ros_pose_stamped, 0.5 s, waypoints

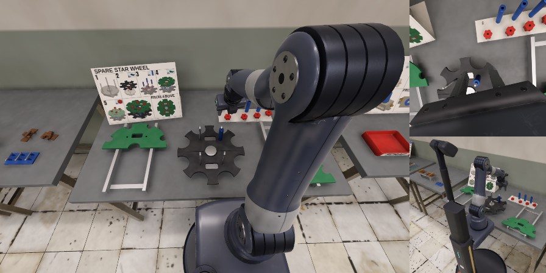R 514 31 210, 33 5 -94, 13 -99 0, 46. Base. Head -3 54. Camera 12 150 734, 58 -3 -81, -5 -100 0
pose: {position: {x: 0.5140, y: 0.0305, z: 0.2097}, orientation: {x: -0.984, y: -0.064, z: -0.167, w: 0.013}}
gripper: {position: 0.0461}
base: {forward: 0.0000, left: 0.0000, turn_left: 0.000}
head: {pan: -0.052, tilt: 0.951}

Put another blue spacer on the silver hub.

pose: {position: {x: 0.6761, y: -0.0543, z: 0.1459}, orientation: {x: -0.984, y: -0.045, z: -0.169, w: 0.011}}
